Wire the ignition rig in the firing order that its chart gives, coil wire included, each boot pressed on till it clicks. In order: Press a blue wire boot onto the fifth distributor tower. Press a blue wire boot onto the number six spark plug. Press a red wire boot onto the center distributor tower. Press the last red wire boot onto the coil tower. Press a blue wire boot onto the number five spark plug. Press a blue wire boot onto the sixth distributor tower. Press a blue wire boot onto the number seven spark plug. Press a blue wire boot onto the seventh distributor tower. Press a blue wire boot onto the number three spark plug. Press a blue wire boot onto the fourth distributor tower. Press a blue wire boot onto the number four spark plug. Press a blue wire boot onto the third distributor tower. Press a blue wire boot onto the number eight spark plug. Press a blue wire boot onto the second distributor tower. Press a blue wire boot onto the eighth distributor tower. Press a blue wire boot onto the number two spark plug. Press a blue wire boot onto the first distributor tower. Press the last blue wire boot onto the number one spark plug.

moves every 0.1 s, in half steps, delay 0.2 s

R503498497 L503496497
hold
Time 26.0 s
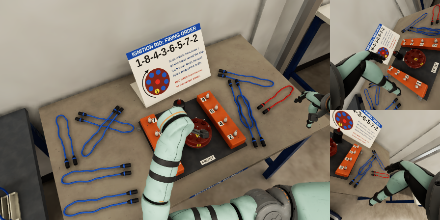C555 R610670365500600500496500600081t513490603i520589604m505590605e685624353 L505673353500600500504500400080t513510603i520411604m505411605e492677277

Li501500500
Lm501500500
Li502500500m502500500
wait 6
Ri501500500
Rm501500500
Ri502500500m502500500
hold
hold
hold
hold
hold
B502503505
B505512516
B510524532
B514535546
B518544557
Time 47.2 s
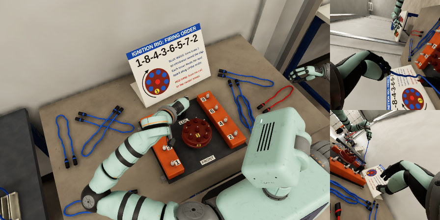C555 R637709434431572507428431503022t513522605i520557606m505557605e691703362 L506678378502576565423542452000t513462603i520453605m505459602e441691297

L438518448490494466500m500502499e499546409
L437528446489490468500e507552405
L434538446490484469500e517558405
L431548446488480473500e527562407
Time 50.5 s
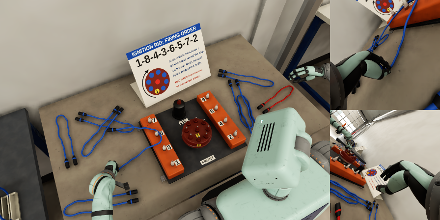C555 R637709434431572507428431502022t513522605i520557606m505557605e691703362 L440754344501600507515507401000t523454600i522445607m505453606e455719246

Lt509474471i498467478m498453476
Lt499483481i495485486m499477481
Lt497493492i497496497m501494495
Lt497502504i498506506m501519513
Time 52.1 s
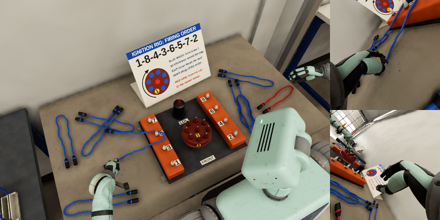C555 R637709434431572507428431502022t513522605i520557606m505557605e691703362 L440754344501600507515507401000t528437584i524408602m504467556e455719246

Lt489548506i498504502m501447528
Lt492529498i499500500
Lt495517496m500481500
Lm500493499
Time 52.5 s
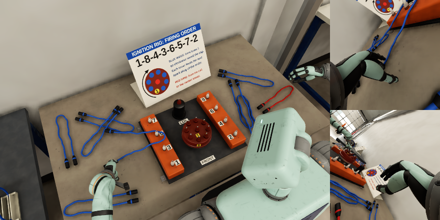C555 R637709434431572507428431502022t513522605i520557606m505557605e691703362 L440754344501600507515507401067t517497606i520413605m505422606e455719246

Li500499500
hold
Lt500498501i500503501m500501500
L500484497t500489501i500511501m500507500
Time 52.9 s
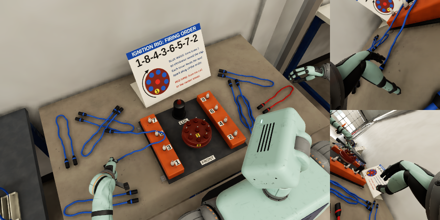C555 R637709434431572507428431502022t513522605i520557606m505557605e691703362 L440754344501600507515507401080t513510603i520410604m505411605e455719246

L500466494t500484501i500513501m500512500
L500458494500502500500i500512500m500512500
L500456494t500489500i500511500m500512500
L500454494t500488500i500512500m500512500
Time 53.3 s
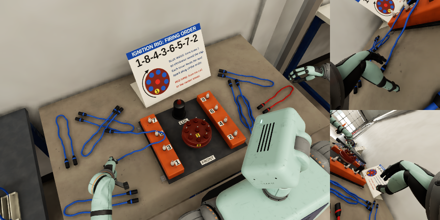C555 R637709434431572507428431502022t513522605i520557606m505557605e690703362 L440750343501600507515507401064t513498605i520422605m505419605e453715245

L500454494t500486500i500512500m500512500e490476501
L502456496t500488500i500512500m500512500e491478502
L502456496t500497500i500505500m500511500e491474502
L500468497t500497500i500505500m500505500
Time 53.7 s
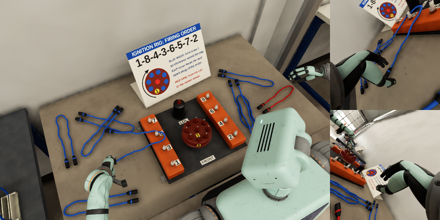C555 R637709434431572507428431503022t513522605i520557606m505557605e690703362 L440740343501600507514507401036t513484605i520436605m505434605e451709245

L500486497t500499500i500501500m500502500
Lt500495499i500504499m500501499
Lt500498500i500502500m500502500
Lt500494498i499503499m500503499
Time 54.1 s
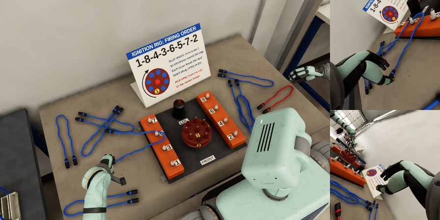C555 R637709434431572507428431503022t513522605i520557606m505557605e691703362 L440735343501600507514507401025t513479605i520442605m505441605e450707245

Lt500501500i500499500m500500501
L500498494t500498500i500501500m500501500
L506496485502500499500t500493499i500504500m500503499
L515498474502502496500t500502501i500499501m500501500
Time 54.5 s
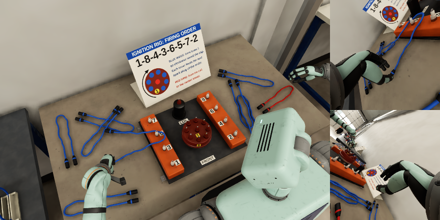C555 R637709434431572507428431502022t513522605i520557606m505557605e691703362 L440735342501600507514507401021t513477604i520444605m505443605e450707245

L529506463500502494500t500503500i500499500
L538512455498500494500t500505501
L533510449495498497500
L522506448493496501500
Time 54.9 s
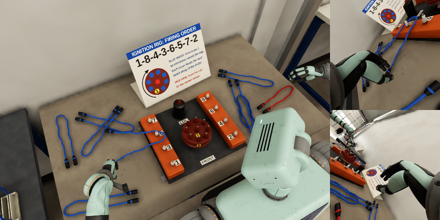C555 R637709434431572507428431502022t513522605i520557606m505557605e691703362 L445737335504600508514507401021t513477604i520444605m505444605e455708237

L507508452491494502500e523502468
L496512461491494502500
L494516474493496504500
L496516485
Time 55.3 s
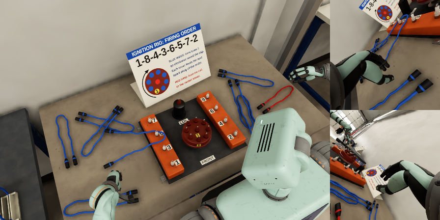C555 R637709434431572507428431503022t513522605i520557606m505557605e690703362 L448739325503600502518502402022t513478605i520444605m505444605e460709230

hold
L500500497
hold
hold
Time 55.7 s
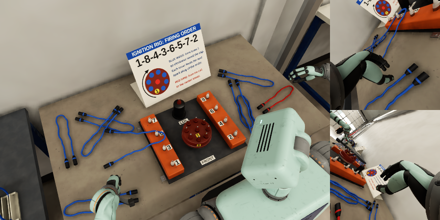C555 R637709434431572507428431502022t513522605i520557606m505557605e690703362 L447742323501600500518500402022t513478605i520444605m505444605e461710229

hold
L500516497
L503536497
L504548499
L506552498500502500500
L505550496e518536503
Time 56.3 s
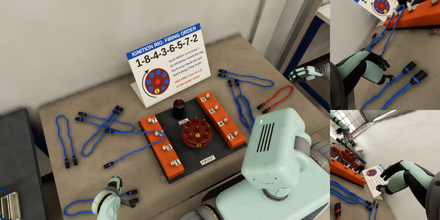C555 R637709434431572507428431502022t513522605i520557606m505557605e690703362 L448749323501600500518500402022t513478605i520444605m505444605e463714229

L502542499e517534504
L502532499e513524503
L502522499e508516504
L500510497
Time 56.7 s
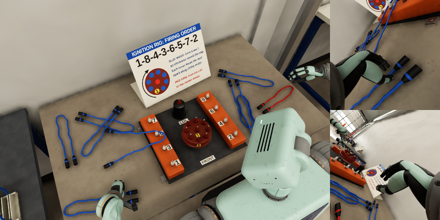C555 R637709434431572507428431502022t513522605i520557606m505557605e690703362 L448759323502600500517500402022t513478605i520444605m505444605e467721229

Lt500497500i500502500m500502500
Lt500495499i500501500
Lt501491498i500503499m500503499
Lt501487497i499504499m500505498
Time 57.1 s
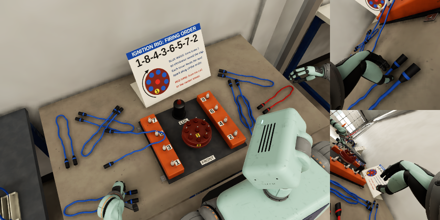C555 R637709434431572507428431503022t513522605i520557606m505557605e690703362 L448760323501600500517500402020t512478605i520445605m505445605e467721229

L499504498
hold
Li500502500
Lt501497499m500502500
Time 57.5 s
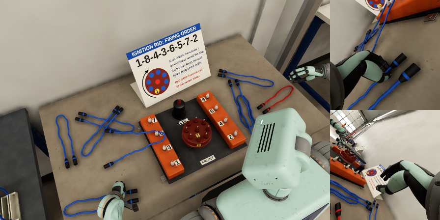C555 R637709434431572507428431503022t513522605i520557606m505557605e690703362 L448760323501600500517500402006t513467602i519448604m505449603e467722229

Li500502500
Lt500496499
Lm500502500
L499498496t501494498i500504499m500503499
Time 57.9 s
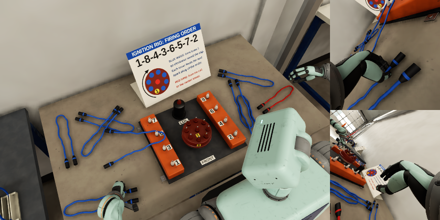C555 R637709434431572507428431503022t513522605i520557606m505557605e690703362 L448760323501600501517500402005t513467602i519449604m505450604e467722229

L499482496t501489496i499506499m500506498
L499462498502500499500t501488495i499507498
L503444500516502497500t501488495
L508434504529502494500t501487495m499506498e524510482
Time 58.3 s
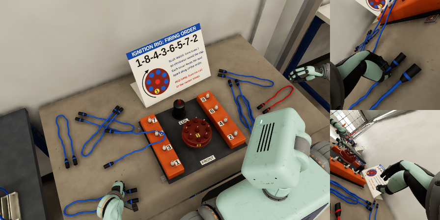C555 R637709434431572507428431502022t513522605i520557606m505557605e690703362 L448756323502600501517501402004t513467602i519450604m505451604e466719229

L515426508533504493500e525518487
L520420515536506493500i499507498
L524418519536508493500m500507497
L529414522535510492500t502487495
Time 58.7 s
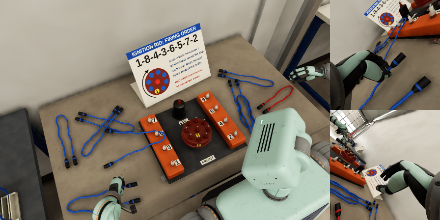C555 R637709434431572507428431502022t513522605i520557606m505557605e690703362 L451741326507597524515523404003t513467603i519450604m505451604e471721226

L533412524533510493500t502486495
L535412526535512495500m500507497e495520519
L537410529533514496500i499508498e488520529
L539410530530514496500e477512535
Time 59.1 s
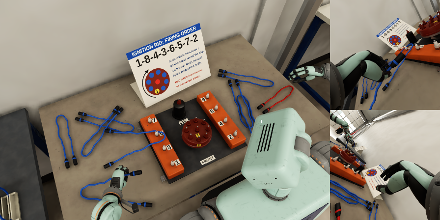C555 R637709434431572507428431503022t513522605i520557606m505557605e690703362 L458722333514588546509546411003t513466603i519450605m505451605e470724227

L543412532529516497500t501486494m499508496
L544412534528518500500t501485494i499509497
L545412535527518501500
L548414535524520504500
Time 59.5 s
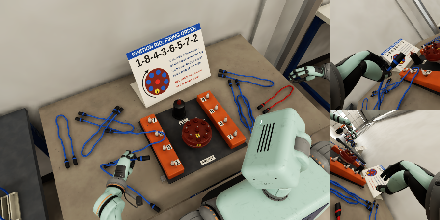C555 R637709434431572507428431503022t513522605i520557606m505557605e690703362 L468702341521576562500563422003t513467603i519450605m505451605e464724236

L551416539524520506500
L553420542522520508500
L557424543517520511500e448456575
L559426545517520517500
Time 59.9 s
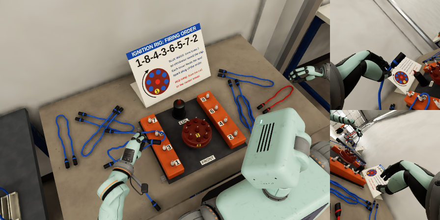C555 R637709434431572507428431503022t513522605i520557606m505557605e691703362 L479684350528566570486575435003t513467603i520450605m505452604e452718249

L563434547515520521500
L564442548513518525500
L564454548512516529500
L560466546510512534500e482424578
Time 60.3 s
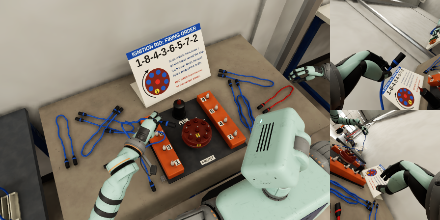C555 R637709434431572507428431503022t513522605i520557606m505557605e691703362 L494669363527564572462576447003t513467603i520450605m505452604e442701265

L554478543507508536500e490438581
L553488542507504536500e497454586
L551498539507502536500e502468587
L545508535505500537500e508476584
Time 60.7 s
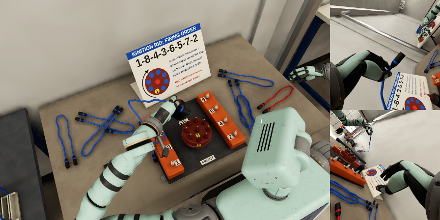C555 R637709434431572507428431503022t513522605i520557606m505557605e691703362 L505666372516566573443567452003t513467603i520450605m505452604e440687283

L543516532507498539500
L540520529508496538500
L536526527508494535500
L533532527510492536500
